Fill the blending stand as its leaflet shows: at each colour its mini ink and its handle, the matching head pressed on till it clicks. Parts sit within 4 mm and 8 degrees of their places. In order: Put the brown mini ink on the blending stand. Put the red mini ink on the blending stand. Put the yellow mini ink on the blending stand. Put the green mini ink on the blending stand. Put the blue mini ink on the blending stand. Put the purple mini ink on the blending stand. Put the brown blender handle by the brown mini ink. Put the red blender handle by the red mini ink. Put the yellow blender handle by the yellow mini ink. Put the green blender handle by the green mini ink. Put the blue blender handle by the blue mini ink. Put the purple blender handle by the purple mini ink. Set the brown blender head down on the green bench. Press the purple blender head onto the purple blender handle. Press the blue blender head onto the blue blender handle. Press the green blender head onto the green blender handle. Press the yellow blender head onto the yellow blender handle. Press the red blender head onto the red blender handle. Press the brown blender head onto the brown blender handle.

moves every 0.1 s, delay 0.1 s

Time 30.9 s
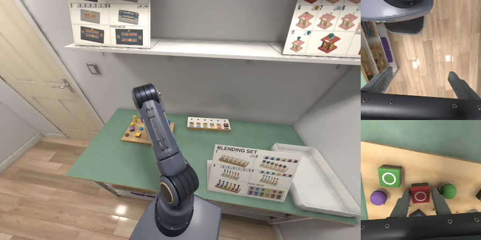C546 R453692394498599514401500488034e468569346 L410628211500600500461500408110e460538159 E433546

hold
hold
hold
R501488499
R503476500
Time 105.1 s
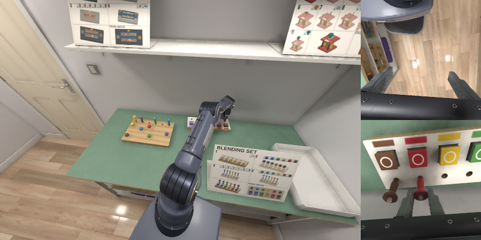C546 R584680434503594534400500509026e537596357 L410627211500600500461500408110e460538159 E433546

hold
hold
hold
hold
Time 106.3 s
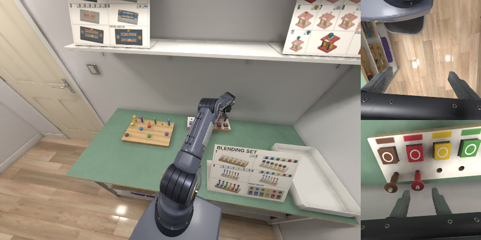C546 R579670434503594534400500509042e533587356 L410627210500600500461500408110e460538159 E433546

R449491498
R444498498501498500500
R441498498502498500500
R444499498502498500500
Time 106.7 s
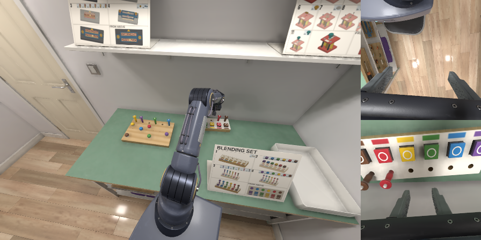C546 R557668434503593537400500506042e520574354 L410628211500600500461500408110e460538159 E433546

R442499498502498500500
R443499498502499500500
R444498498502499500500
R442499498502498500500
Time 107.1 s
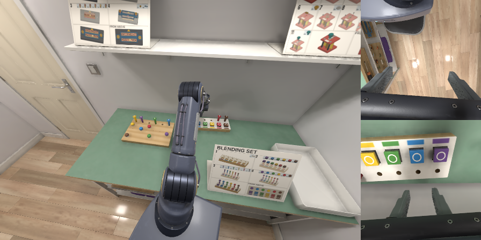C546 R532668433502592540400500504042e509567352 L410628211500600500461500408110e460538159 E433546

R442499497502498500500
R442499497502498500500
R444498498
R444498498502498500500
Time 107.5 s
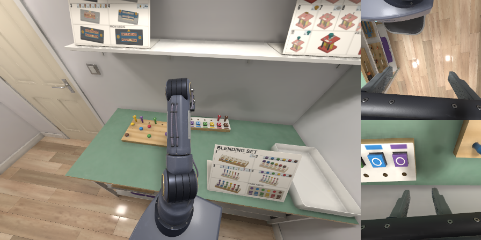C546 R508668433501591542400500502042e496564350 L410628211500600500461500408110e460538159 E433546

R442499498
R442499497502499500500
R442499498502498500500
R444499498502498500500
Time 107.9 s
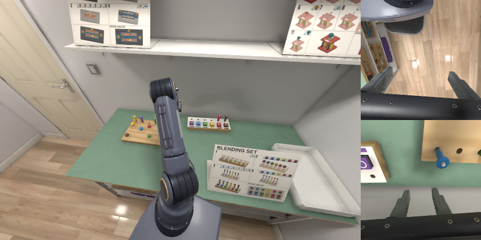C546 R483668432500590545400501499042e482564347 L410628211500600500461500408110e460538159 E433546

R443499498502498500500
R442499497502498501500
R443499498502498501500
R443500498502499500500
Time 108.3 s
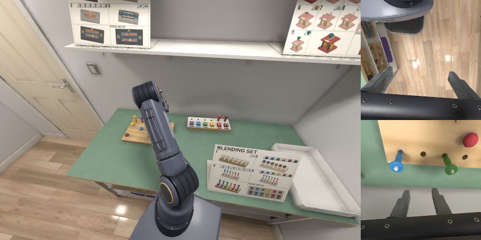C546 R459668432498588547400500496042e467567344 L410628211500600500461500408110e460538159 E433546

R442500497502499500500
R442500497503498500500e462519487
R443501498e465521487
R445502498502498500500e469523489
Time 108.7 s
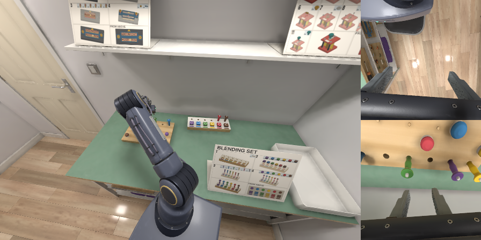C546 R435669431498587549400501495042e451575338 L410628211500600500461500408110e461538159 E433546

R443503498502498501500
R444504498502498501500
R448506498502498500500
R458509498502499500500
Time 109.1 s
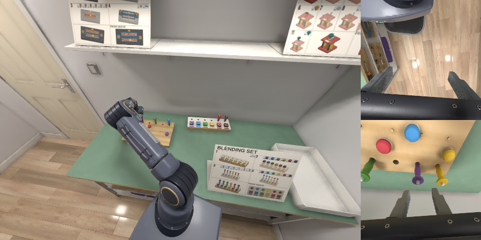C546 R411671430496586551400500492042e440587335 L410628211500600500461500408110e461538159 E433546

R474509498
R488505499501499501500
hold
hold
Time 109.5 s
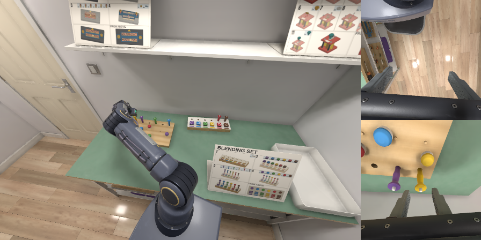C546 R403674430495585553400500491042e437592335 L410628211500600500461500408110e461538159 E433546

hold
R500499499
hold
R501502502
R501506505
R501511508
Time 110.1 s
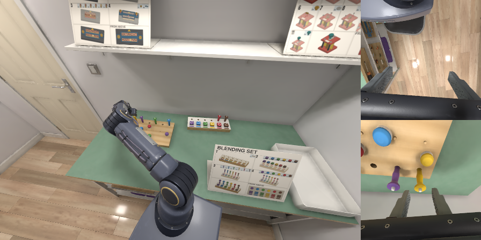C546 R403675431495585553400500491042e438594336 L410628211500600500461500408110e461538159 E433546

R500514510
R500514510
R501511507
R501505503
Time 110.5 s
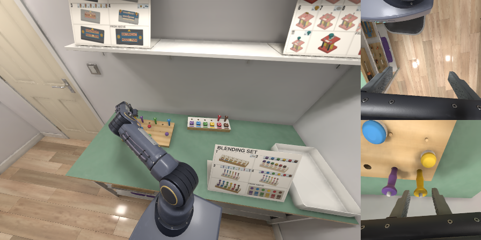C546 R403681435495585552400500491042e439602340 L410628211500600500461500408110e461538159 E433546

R500501500
hold
R501499499501500500474
hold
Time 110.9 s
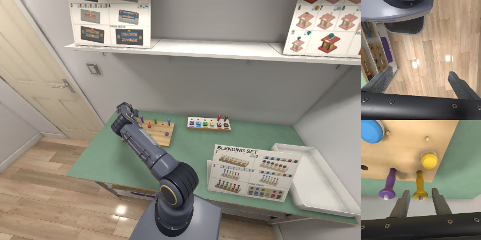C546 R403682436495585553400500491042e439602340 L410628211500600500461500408110e461538159 E433546

hold
R500499500
hold
hold
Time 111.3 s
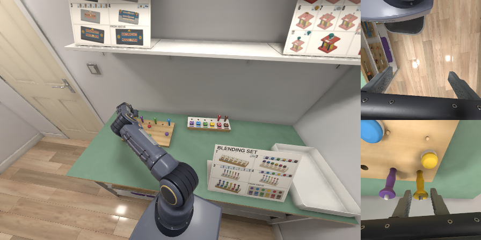C546 R403682436495585553400500491027e439603340 L410628211500600500461500408110e461538159 E433546

R501499499
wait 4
R502499499
hold
hold
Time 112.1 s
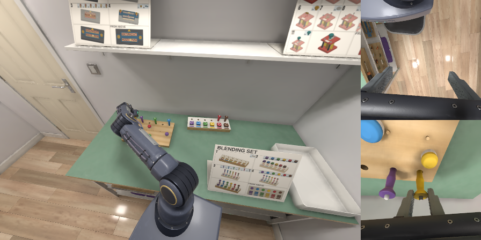C546 R403682436495585553400500491026e439602340 L410628211500600500461500408110e461538159 E433546

R501488499
R501476499
R501460499
R502450499
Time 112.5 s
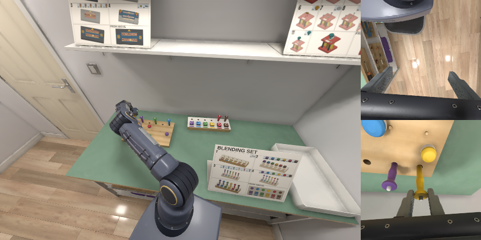C546 R403673436495585553400500491026e439596339 L410628210500600500461500408110e461538158 E433546

R507447499
R514453499500501500500
R531465500
R547481500499502500500
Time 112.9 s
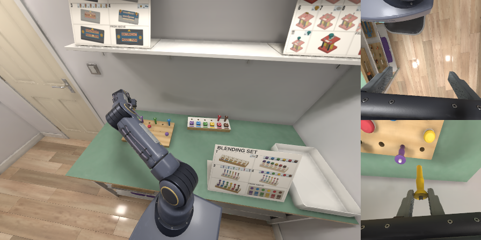C546 R410654436495585553400500492026e444582336 L410628211500600500461500408110e461538159 E433546

R555490500e518470497
R556493499500502500500e519474498
R556495499
R556496499500502499500
